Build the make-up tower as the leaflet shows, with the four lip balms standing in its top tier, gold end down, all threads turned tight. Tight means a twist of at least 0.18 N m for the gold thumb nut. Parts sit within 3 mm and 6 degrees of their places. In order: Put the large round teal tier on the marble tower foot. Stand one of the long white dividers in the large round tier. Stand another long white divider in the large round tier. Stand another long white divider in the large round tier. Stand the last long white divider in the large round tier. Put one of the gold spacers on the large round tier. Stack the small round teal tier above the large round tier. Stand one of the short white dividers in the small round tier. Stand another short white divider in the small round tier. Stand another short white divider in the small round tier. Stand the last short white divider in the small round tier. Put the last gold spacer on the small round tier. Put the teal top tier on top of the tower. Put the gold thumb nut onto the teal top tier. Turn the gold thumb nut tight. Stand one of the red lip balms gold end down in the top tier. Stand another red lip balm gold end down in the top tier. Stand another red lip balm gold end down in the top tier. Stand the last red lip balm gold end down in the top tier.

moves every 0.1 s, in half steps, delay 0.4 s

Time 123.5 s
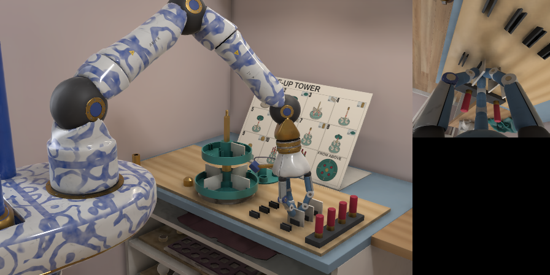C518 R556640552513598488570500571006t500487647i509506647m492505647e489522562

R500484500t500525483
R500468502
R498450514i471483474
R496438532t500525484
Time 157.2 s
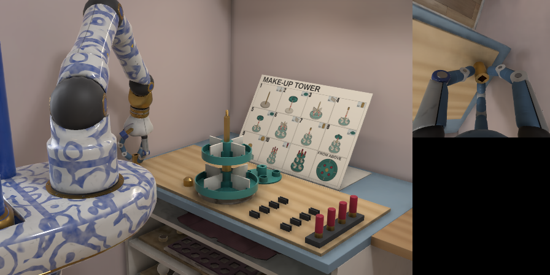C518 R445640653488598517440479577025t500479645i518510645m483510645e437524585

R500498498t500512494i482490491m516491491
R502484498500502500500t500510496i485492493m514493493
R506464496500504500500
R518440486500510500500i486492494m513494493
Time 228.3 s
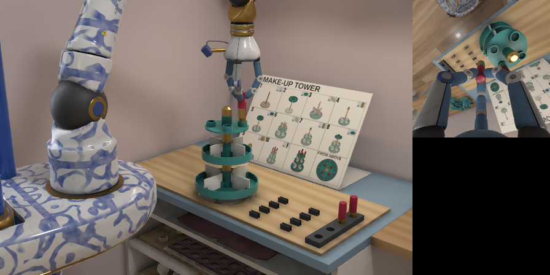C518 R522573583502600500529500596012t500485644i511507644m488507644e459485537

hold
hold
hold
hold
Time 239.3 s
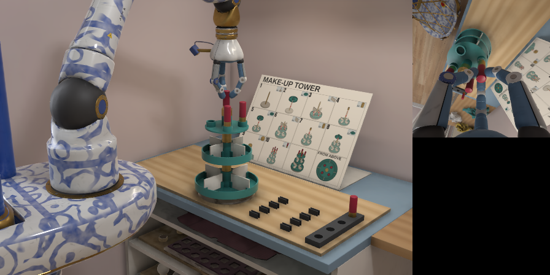C518 R515579610501600499570500571014t500485646i513508646m487507646e458495556

R500512500
R500510500
R500510500i493496497m508495496
hold
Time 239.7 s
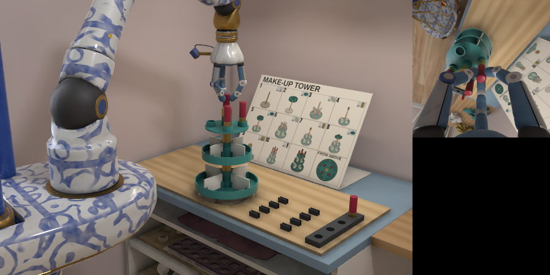C518 R515582610501600499570500571014t500485646i513507646m487507646e458495557

hold
hold
Rt500503499i496498498m504498498
R500500500t500501500i499500500m501500500
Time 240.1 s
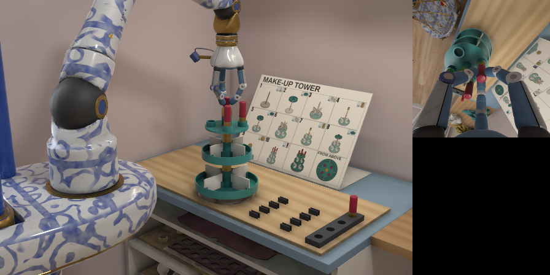C518 R515584610501600499570500571014t500485646i514508646m487507646e458496557

Rt500499500i501500500m499500500
Rt500498500i502501500m499501500
Rt500498500m498501500
Rt500497500i502502500m497501500
Rt500496500i503502500m496502500
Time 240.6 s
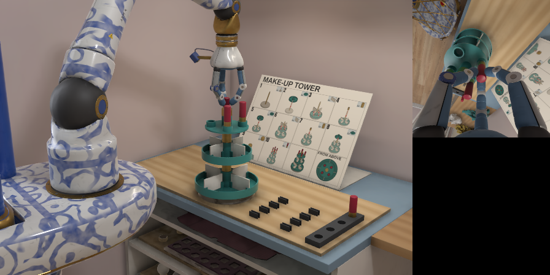C518 R515584610501600499570500571016t500485647i514508646m487508647e458496557

hold
hold
hold
R500492498t500496500i503502500m497502500
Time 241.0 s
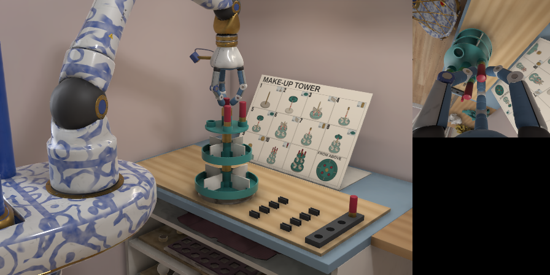C518 R515584610501600499570500571020t500482647i516509646m485509647e458496557

R502476498
R506458494
R514442490e494494490
R526442482498502498500e500496490
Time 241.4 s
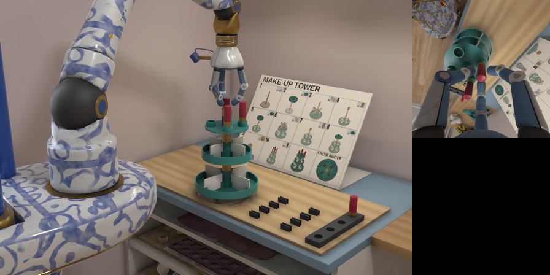C518 R515584610501600499570500571027t500479647i518511646m481510647e458496557

R536454474e510498490
R552476464
R564496455500502498500
R574516449500502496500
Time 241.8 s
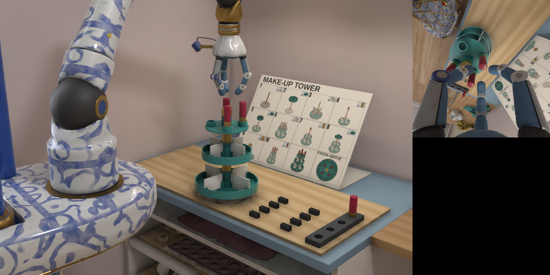C518 R517574608501600499570500571033t500475647i521512646m479512647e458494555

R581532445
R583544445498502496500
R583552445
R579556445500502496500
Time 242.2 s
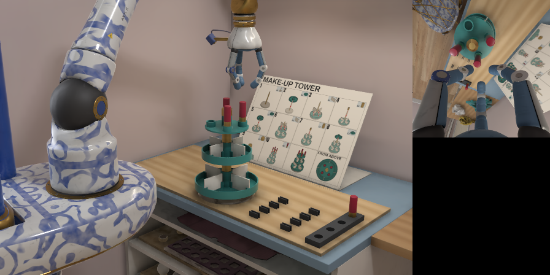C518 R529571600503600498571499570033t500475647i521512646m479512647e462495554

R577558445500502494500
R574562447500502494500
R574564449498504494500
R574564447498506492500
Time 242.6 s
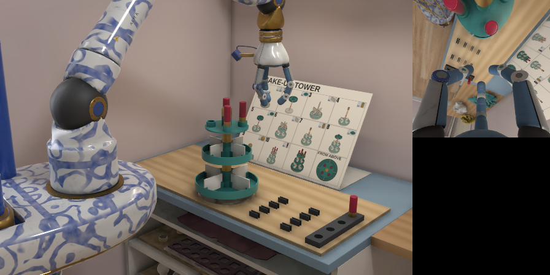C518 R545580589504600497572499569033t500475647i521512646m479512647e471499553

R574564447498508488500e540538504
R573562445496508486500
R572562447496508486500
R572564447498506488500
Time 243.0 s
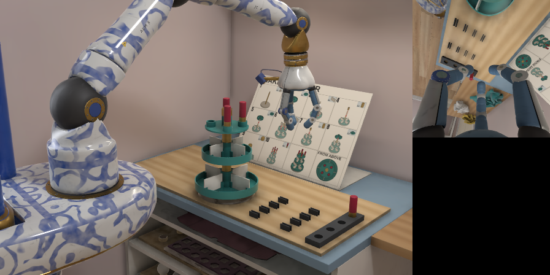C518 R561593577507600496574497568033t500475647i521512646m479512647e482506553

R572568447498504490500
R566568451498504492500
R558568459
R544560470500502496500
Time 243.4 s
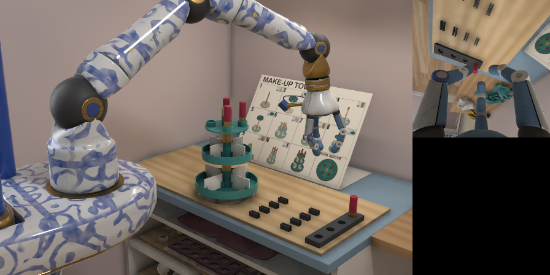C518 R577606566515599494577492564033t500475647i521512646m479512647e491515553

R526546482
R510526492
R504510498
R502502500500500498500
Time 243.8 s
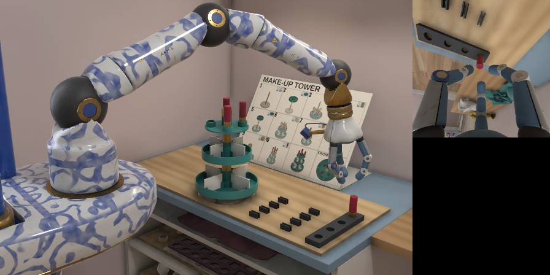C518 R590621556519598492578490562033t500475647i521512646m479512647e502527550

hold
hold
hold
hold
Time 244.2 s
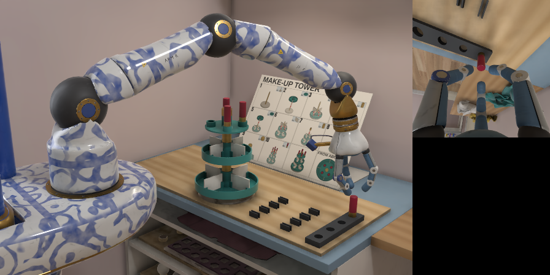C518 R592626555520598492578489562033t500475647i521512646m479512647e506533548

R500508500
R500518500
R500528500
R500530500
R500528498
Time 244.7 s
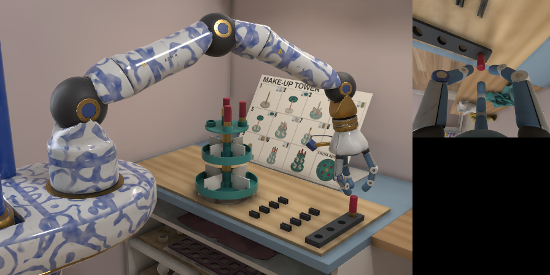C518 R592626555520598492578489562033t500475647i521512646m479512647e506532548

R500522500
R498512500
hold
hold
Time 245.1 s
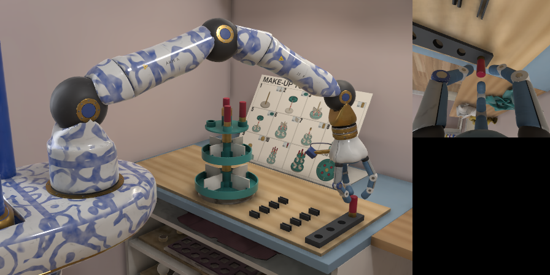C518 R592631555520598492578489562033t500475647i521512646m479512647e507535549

Rt500504500i498499500m503498500
Rt500506500i496498500m505497500
hold
Rt500506500i496498500m505497500
Rt500505500i496497500m505497500
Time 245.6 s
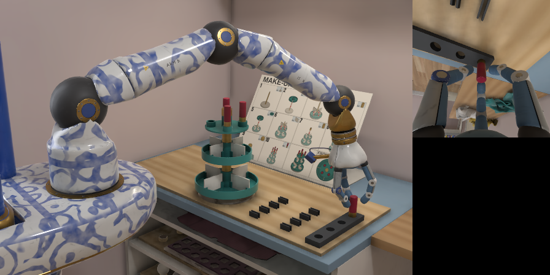C518 R592634555520598492578489562033t500475647i521512646m479512647e507537549

Ri496497500
Rt500502499i498499499m503498499
Rt500505497i494497497m507496496
R500496500t500507497i493496496m509495495
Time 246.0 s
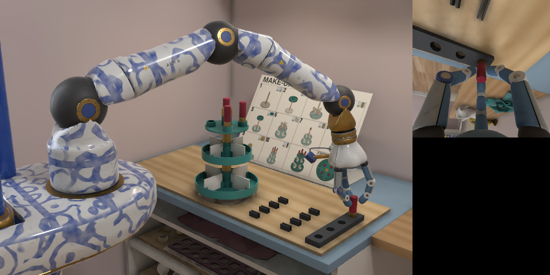C518 R592634555520598492578489562023t500481647i517510646m483509647e507537549

R500484500t500506497i494497497m507496496
R498466500t500507497i492496496m508495496
R484448506500502500500
R464436512500504500500i492495496m508494495
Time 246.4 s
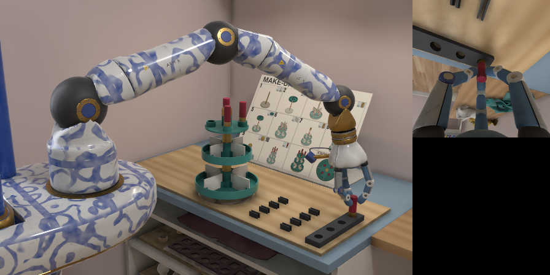C518 R592634555520598492578489562016t500484647i515508646m486508647e507537549

R440430517500508500500
R420430521498508500500t500508496i491494495m510493494e430420529
R410432525498510502500t500509496i489494494m511493494
R406434527500510502500t500510496i488494494
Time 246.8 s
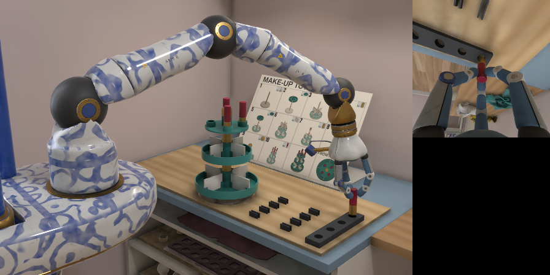C518 R591628555520598492578489561015t500485646i514508646m487508646e505532549

R406436523500510502500t500510495m512492493
R404438523498510502500
R402438523498510502500m511492494
R402440523500510502500t500509496m511493494
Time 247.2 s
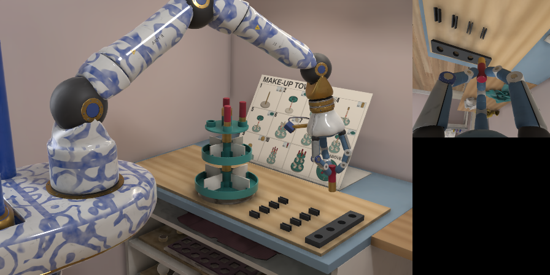C518 R576613559520597491581488557014t500485646i514508646m488507646e492515554

R402440523500510502500
R402442523498508502500
R402442525498508502500
R402442527498510502500
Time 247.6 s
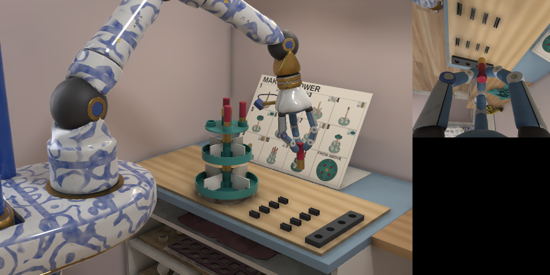C518 R557600564520597490585488551014t500486646i514508645m488507646e474501554

R402442531498510502500i490494495e430468465
R404444537500510502500m510493495e438472465
R408448547500512502500
R413454555498512502500t500508496
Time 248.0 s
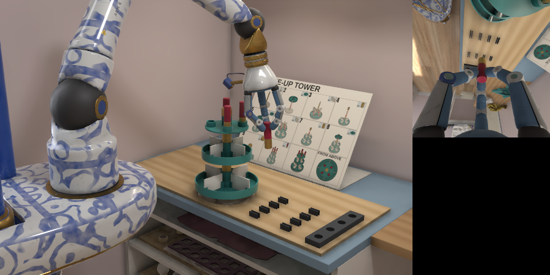C518 R536588569519598489588488546014t500486646i514508645m488507646e457490549

R429466571498514502500
R447480584500514502500
R467502584500514500500i491494495m509494495
R483520572500510500500
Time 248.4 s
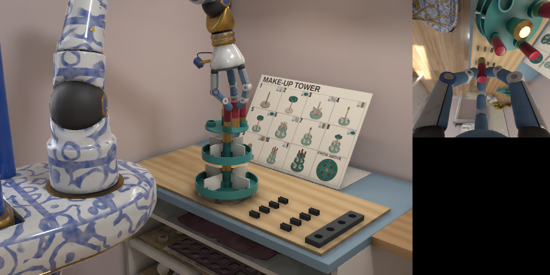C518 R516577577518598488591488539014t500486646i514508646m488507646e444484541

R494528548500508500500
R500528526i491495495
R502518508
Rt500505497i494497497m505495497
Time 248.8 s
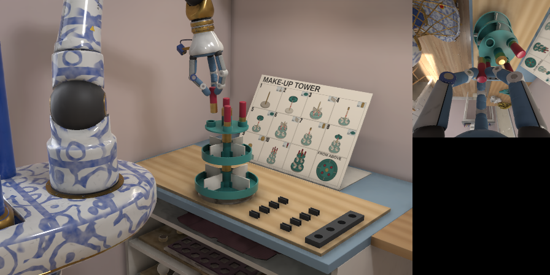C518 R505573593516598486595489530014t500486646i514508646m488507646e440486547

hold
hold
Rt500507497i493496496m507495496
Rt500508496i491495495m509494495
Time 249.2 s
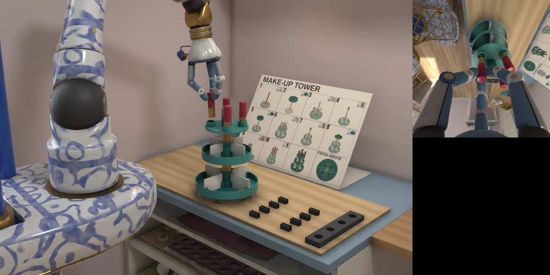C518 R504578600516598485596489527014t500486646i514508646m488507646e440490554

Rt500509496
hold
R500500500502500502500i490494495m510494494
R500506498504500504500
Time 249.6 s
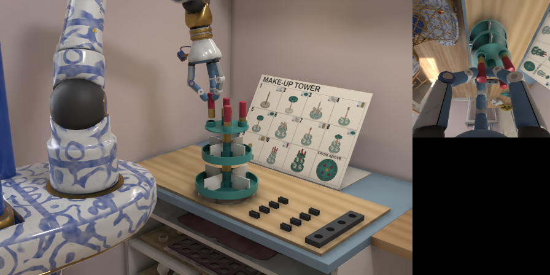C518 R504578600516598485596489527015t500485646i514508645m487507646e440490554

R500510498506500506500
R500510498
R500510498502500502500
R500510498
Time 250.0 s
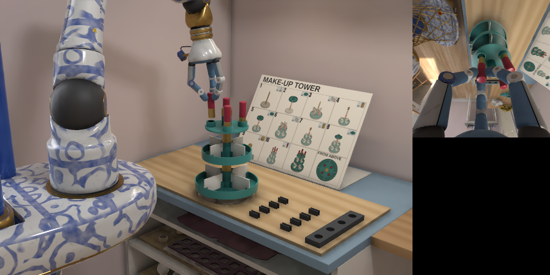C518 R504578600515598486596489527014t500485646i514508645m488507646e440490554

R500510500
R502510500
R502512500
R500512500
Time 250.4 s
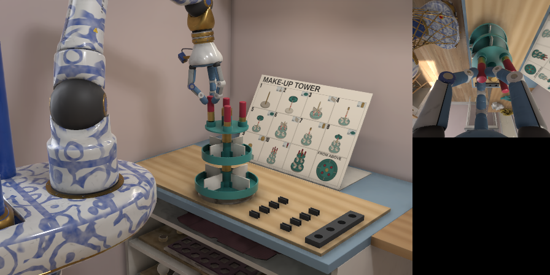C518 R504581599513599488596491527014t500485646i514508645m488507646e441490553

R498510500
R498506500
hold
hold
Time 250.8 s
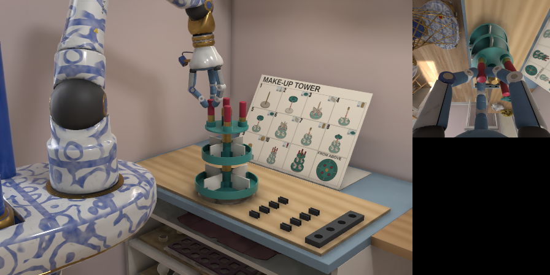C518 R504583599512599488596491527014t500485646i514508645m488507646e442491554

hold
Rt500505498i495497498m504497498
Rt500501500i499500500m501500500
Rt500499500i501500500m499500500
Rt500498500i501501500m499501500
Rt500498499i502501499m498501499
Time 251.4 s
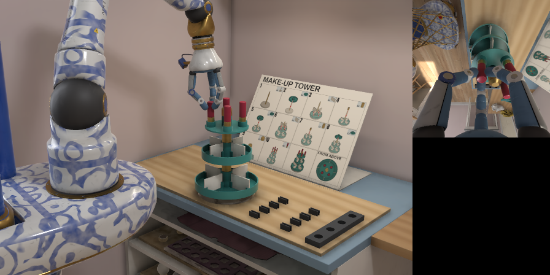C518 R504584599513599488596491527014t500485646i514508645m488507646e442491555

Rt500497500i502501500m498501500
Ri502501500m498501500
Rt500497500m497502500
R500492500t500498500m497502500
R500476500i501501501
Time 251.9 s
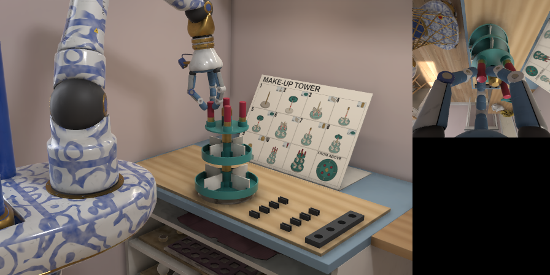C518 R504584599513599489596491527019t500483646i516509646m486508646e442491555

R500448498502500502500t500494501i505503501m494503501
R500422498t500489501i510506501m490506501
R496402492504500506500t500484500i514508500m486508500
R488398486508500510500t500487500i512507500m488507500e498474450
